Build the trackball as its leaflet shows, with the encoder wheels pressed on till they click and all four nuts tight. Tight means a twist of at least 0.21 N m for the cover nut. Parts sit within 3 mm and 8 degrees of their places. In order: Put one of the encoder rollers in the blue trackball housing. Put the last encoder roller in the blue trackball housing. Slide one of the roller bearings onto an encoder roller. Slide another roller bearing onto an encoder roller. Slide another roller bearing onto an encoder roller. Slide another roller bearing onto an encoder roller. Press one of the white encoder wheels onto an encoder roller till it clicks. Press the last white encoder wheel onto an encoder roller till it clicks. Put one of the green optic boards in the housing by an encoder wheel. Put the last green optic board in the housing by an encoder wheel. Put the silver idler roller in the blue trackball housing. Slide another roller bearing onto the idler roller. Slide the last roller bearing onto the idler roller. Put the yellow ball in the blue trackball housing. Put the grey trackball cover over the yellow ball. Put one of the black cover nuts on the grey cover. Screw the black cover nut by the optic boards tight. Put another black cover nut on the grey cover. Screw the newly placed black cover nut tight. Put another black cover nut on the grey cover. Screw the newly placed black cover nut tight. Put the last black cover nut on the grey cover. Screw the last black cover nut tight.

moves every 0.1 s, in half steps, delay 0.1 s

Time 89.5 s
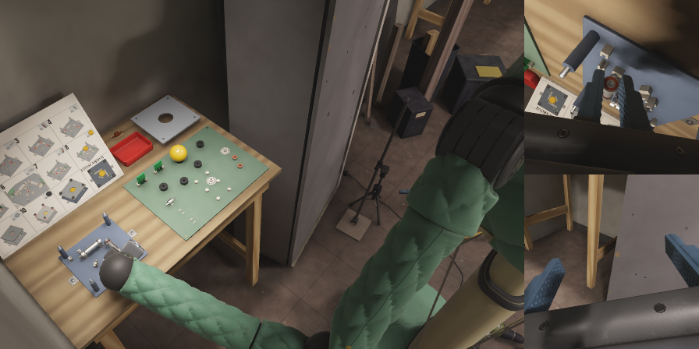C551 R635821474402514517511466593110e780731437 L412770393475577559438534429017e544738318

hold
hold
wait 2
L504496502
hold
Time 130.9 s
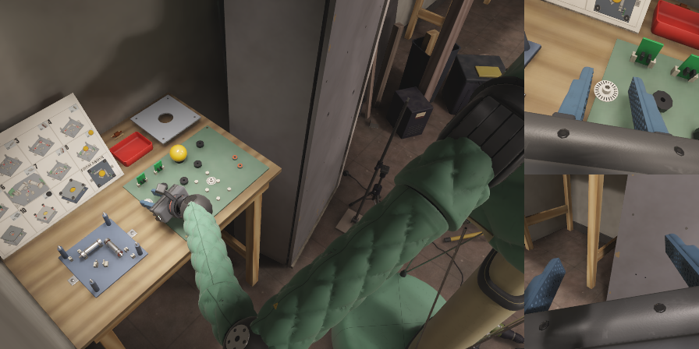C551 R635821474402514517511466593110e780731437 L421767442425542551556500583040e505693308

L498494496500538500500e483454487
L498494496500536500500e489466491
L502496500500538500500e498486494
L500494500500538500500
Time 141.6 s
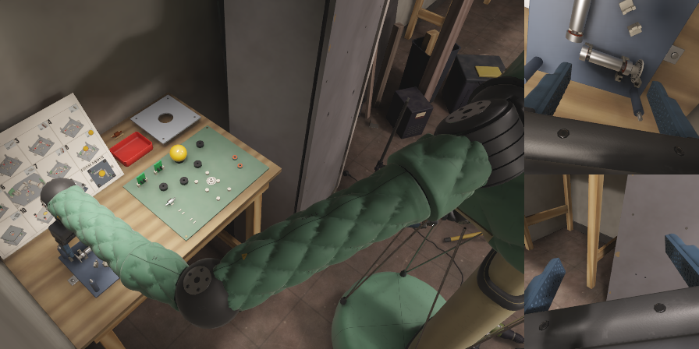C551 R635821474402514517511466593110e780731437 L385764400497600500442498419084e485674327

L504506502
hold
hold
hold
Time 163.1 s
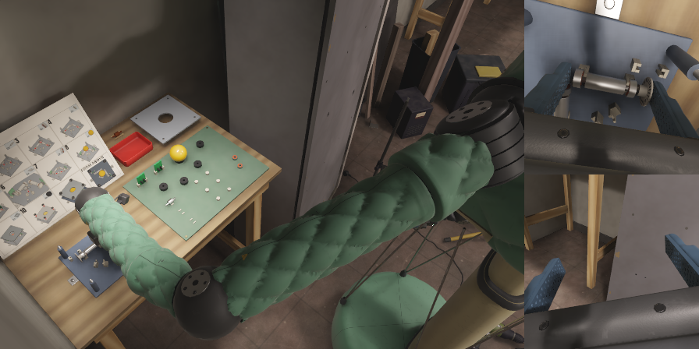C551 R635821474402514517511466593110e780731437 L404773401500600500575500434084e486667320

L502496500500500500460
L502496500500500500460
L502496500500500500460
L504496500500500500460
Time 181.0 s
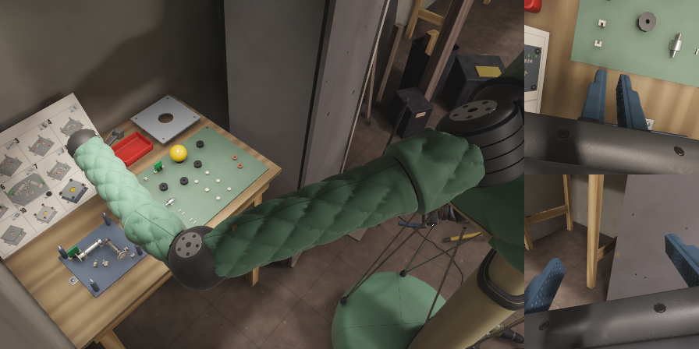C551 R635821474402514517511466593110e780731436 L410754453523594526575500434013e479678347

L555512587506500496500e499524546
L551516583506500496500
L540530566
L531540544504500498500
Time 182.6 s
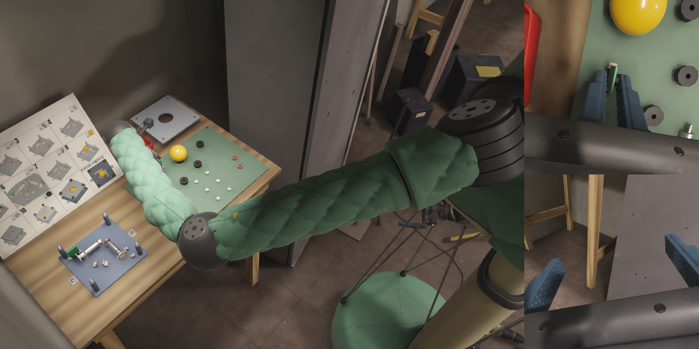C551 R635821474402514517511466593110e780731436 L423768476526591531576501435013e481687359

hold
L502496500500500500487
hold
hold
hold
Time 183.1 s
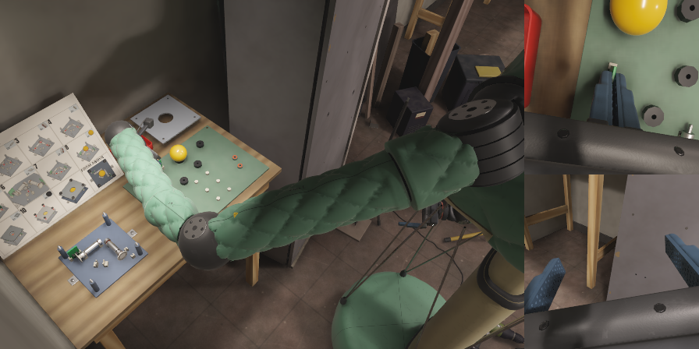C551 R635821474402514517511466593110e780731436 L423768476526591531576500435002e481687360

L504486500
L504470500
L502458500
L502454500
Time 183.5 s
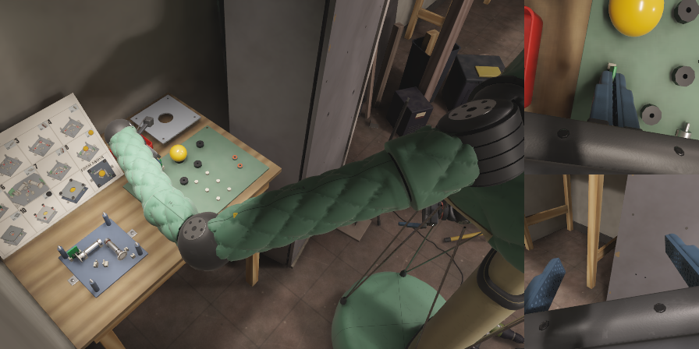C551 R635821474402514517511466593110e780731436 L423764476526591531576501435002e480686358

L501458480498512502500
L497464444496532506500e493470476
L493476416494548508500
L492486404494556508500
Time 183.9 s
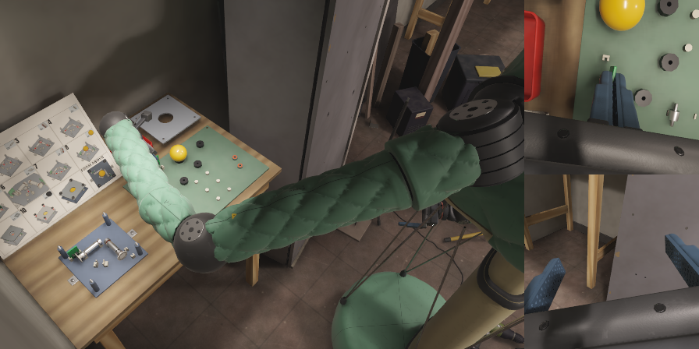C551 R635821474402514516511466593110e780731436 L422757468527593526565502424002e479680352

L492494396494560508500
L490498396496560506500
L490498396496562504500
L492496400494560502500
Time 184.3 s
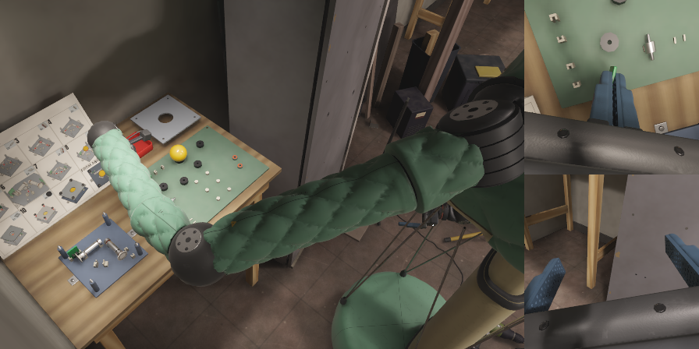C551 R635821474402514517511466593110e780731436 L420756447530595510526502404002e480676344

L492496396494562500500
L492496400496560498500e500478474
L490496398496560494500e502476474
L490494400496560492500
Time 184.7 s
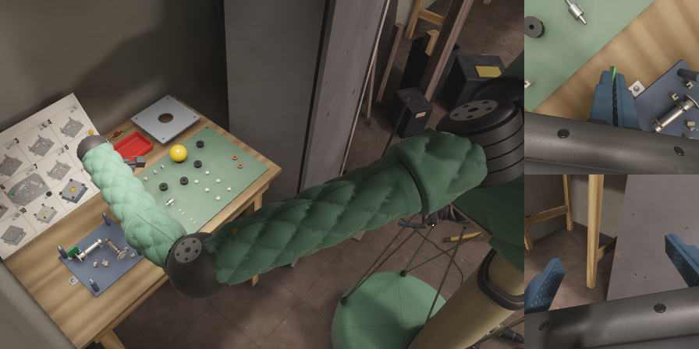C551 R635821474402514517511466593110e780731436 L418757428531595495487499401002e480672338

L491496410498552492500
L494498432498540494500
L497496446498532494500
L497496452498530494500
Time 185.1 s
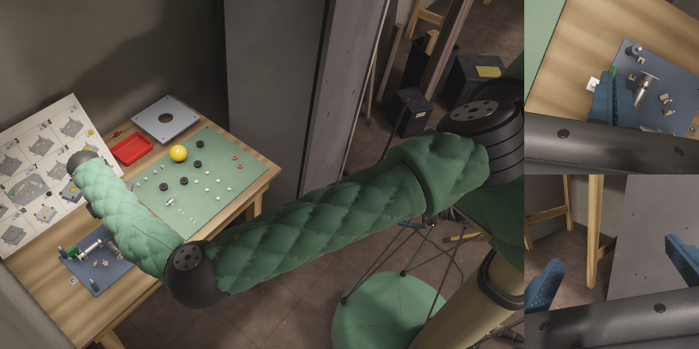C551 R635821474402514517511466593110e780731436 L415757408531593480449499414002e481668331

L497510456498526494500
L498532468498518496500
L501536482498510498500
L502518494500506500500
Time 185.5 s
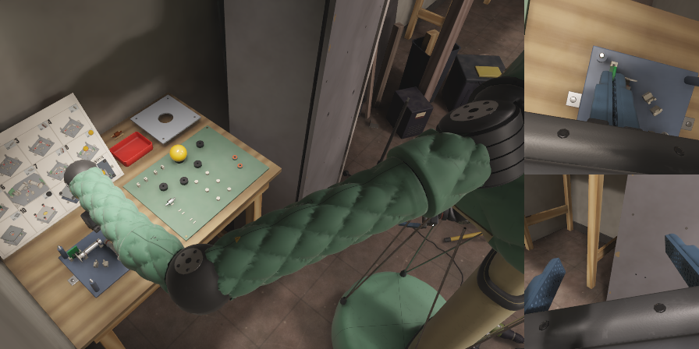C551 R635821474402514517511466593110e780731437 L414761399531591474435500424002e482669331

hold
L504494500
hold
hold
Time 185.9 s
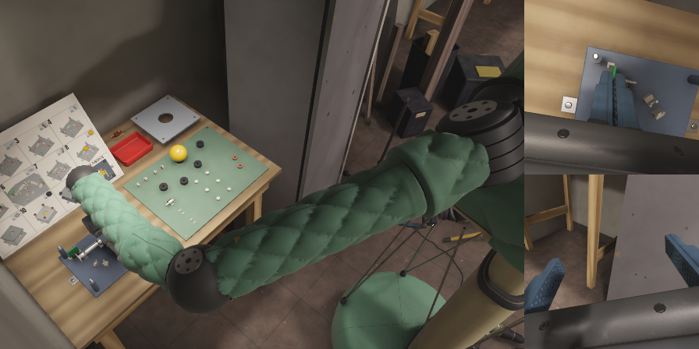C551 R635821474402514517511466593110e780731437 L414763399531591473434500425002e482669331

L502498502492498492500
L500500502487496483500
L500502506489496487500
L502502502
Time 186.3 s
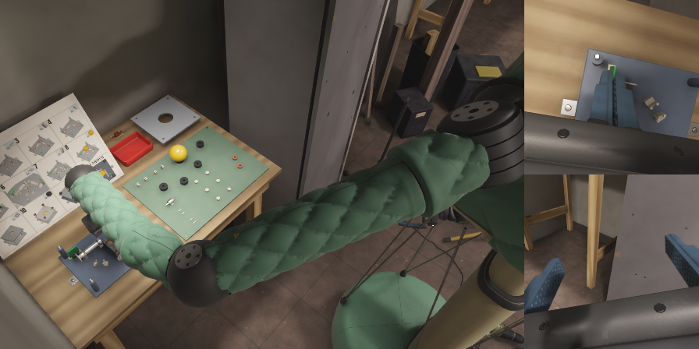C551 R635821474402514517511466593110e780731437 L414763399538587469436501424002e481672337

L504502498
hold
L504498498
L500498498
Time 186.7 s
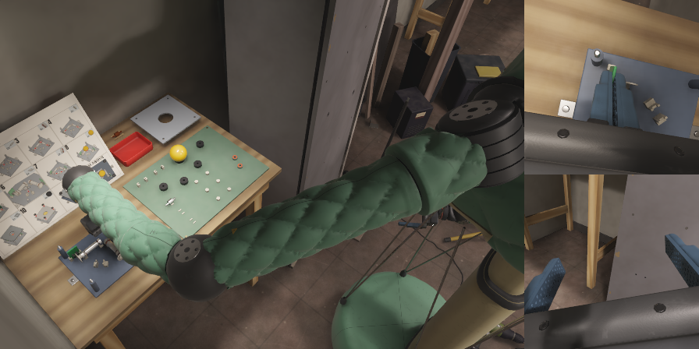C551 R635821474402514517511466593110e780731436 L414764399539587468436500423002e481672337

L500498498
L500498498
L498496498
L498496500
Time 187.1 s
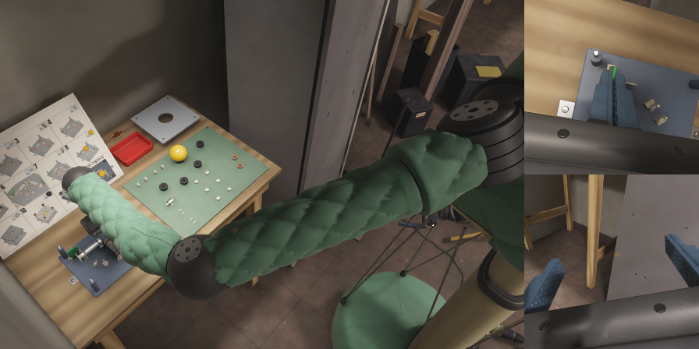C551 R635821474402514517511466593110e780731436 L413765399539586468436501423002e480673338

L498496502
hold
L500498500502500506500
L502500498504500508500
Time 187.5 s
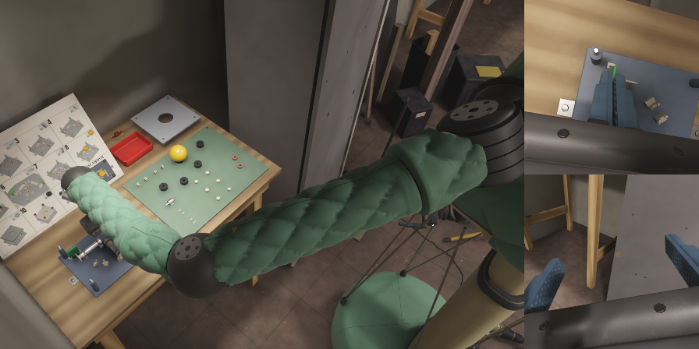C551 R635821474402514517511466593110e780731436 L413765399539586468436501423002e481673338

L504500498505500510500
L504500498505500510500
hold
hold
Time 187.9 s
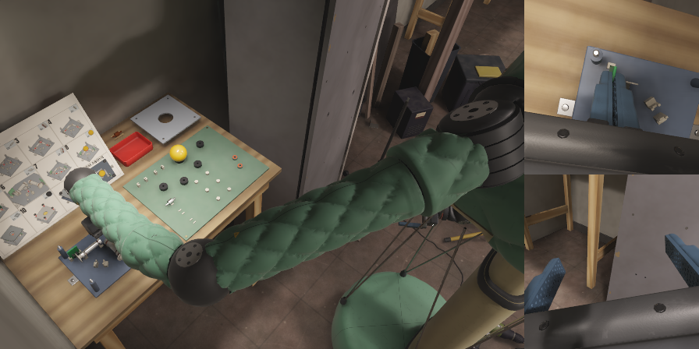C551 R635821474402514517511466593110e780731436 L414765399534590472436501423002e481672334

hold
L502500500502502502500
L502504500502502504500
L504504500502502504500
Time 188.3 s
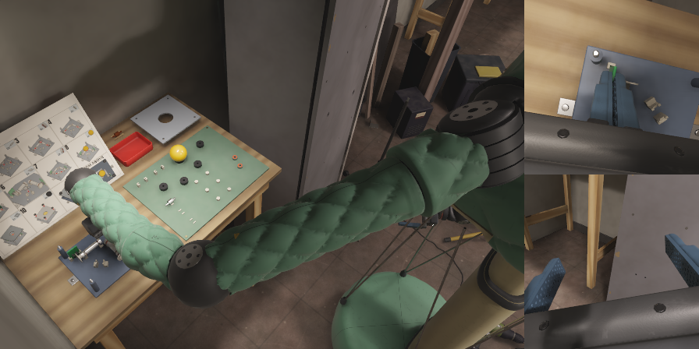C551 R635821474402514517511466593110e780731437 L414766399534590472435501424002e482672334

L504504500502502504500
L504504500502502504500
L506502500502500504511
hold
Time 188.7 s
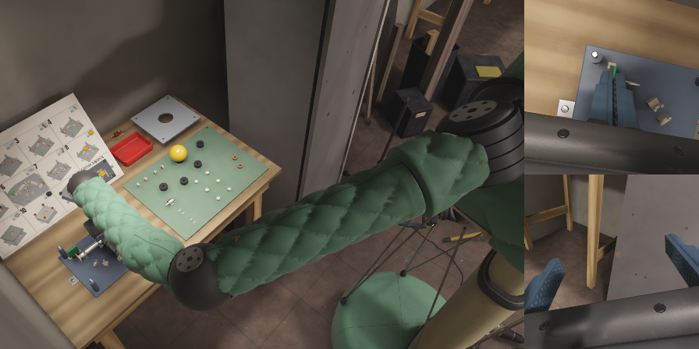C551 R635821474402514517511466593110e780731437 L414768399532591473434500424002e482672332

hold
L502496500
L502494500
L502476500e496490502
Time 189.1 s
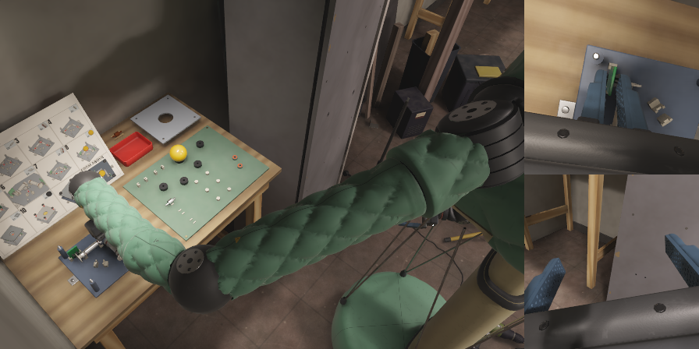C551 R635821474402514517511466593110e780731436 L414768399531591474435500424013e482672332

L506456506500498500512e496480496
L524450541502484502500
L549460579502470504500
L558462599504464504500
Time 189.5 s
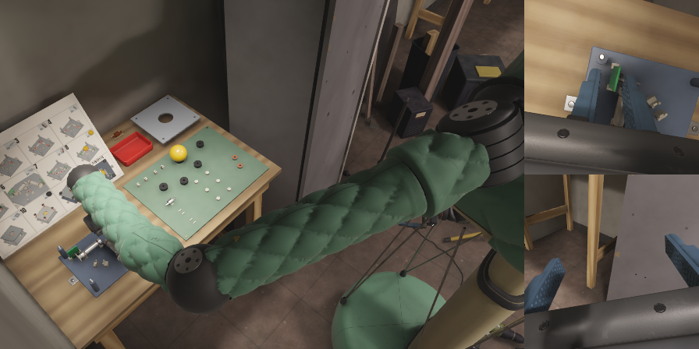C551 R635821474402514517511466593110e780731436 L417761405532592477441500419025e482669331

L558464601504460504500
L558466603504452504500
L556474595506448502500e497506512
L549482581506442500500
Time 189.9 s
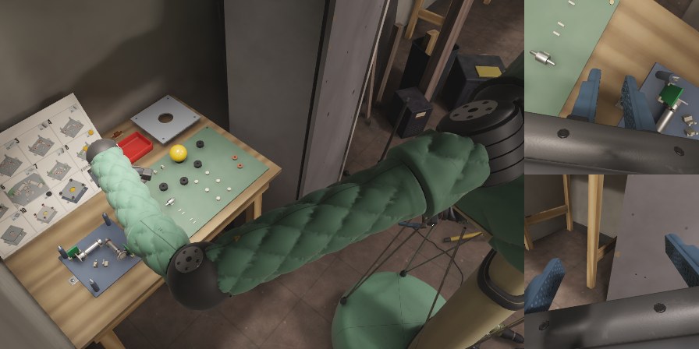C551 R635821474402514517511466593110e780731437 L429754426534593490469501405025e482670333

L540490568506436498500
L529494552506434494500
L522496541506434492500
L514504529505434490500
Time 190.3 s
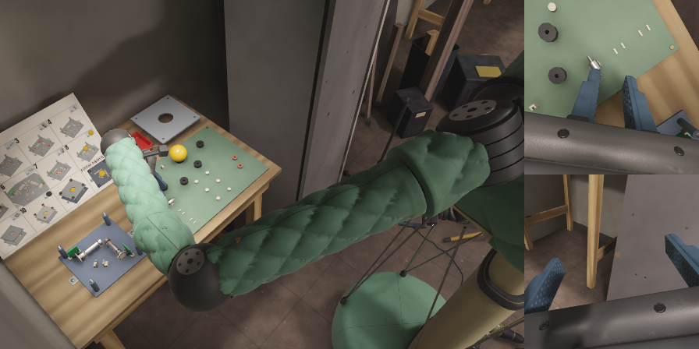C551 R635821474402514516511466593110e780731436 L437752440537592511515505401025e483671331

L511514519505436486500
L507530514507436482500e511510481
L505548510507440482500
L502564506505450484500
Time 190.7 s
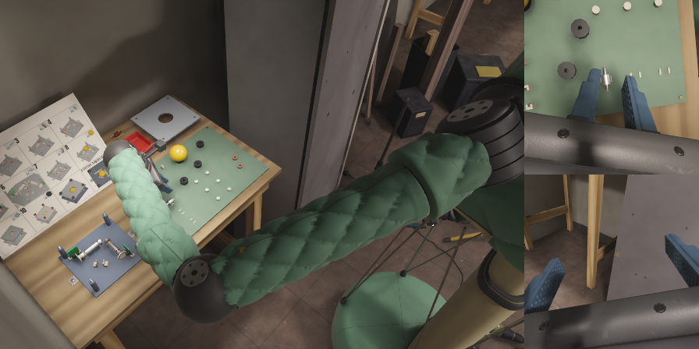C551 R635821474402514517511466593110e780731436 L438758444537587531559504419025e485673327

L502566504503464488500
L502544502502480494500
L504514502
L502496500
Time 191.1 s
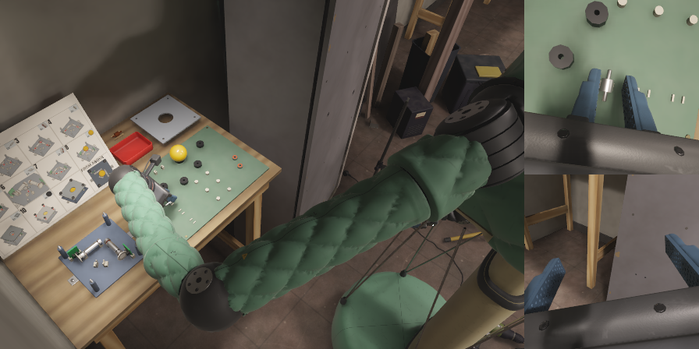C551 R635821474402514517511466593110e780731437 L438769445536584541575500434025e487678327

hold
L502500500
L502514502
L500526504500498500500
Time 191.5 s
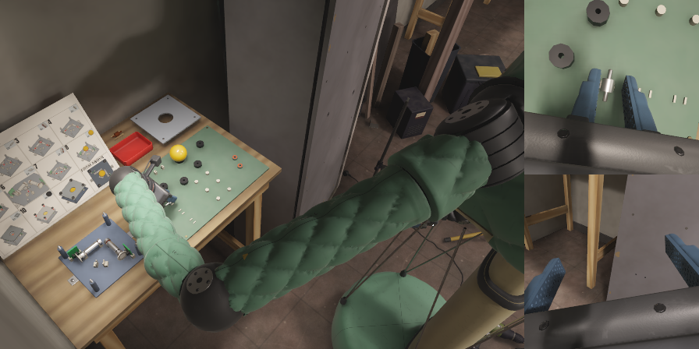C551 R635821474402514517511466593110e780731437 L438771445535584541575500434025e487678327

L500522502
L502508502
L504500500
L504498500
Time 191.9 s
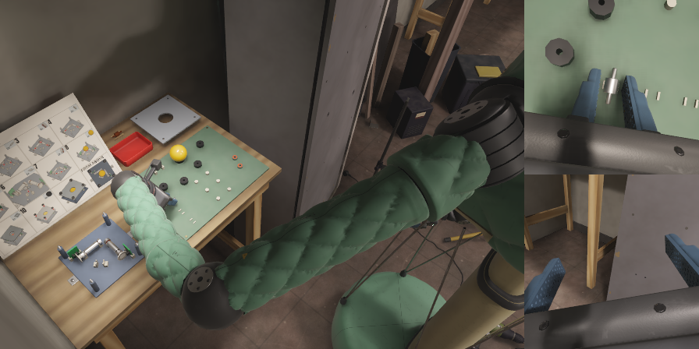C551 R635821474402514517511466593110e780731436 L438774446535584542576500435025e487680328

hold
hold
L502496502500500500487
hold
L502496500
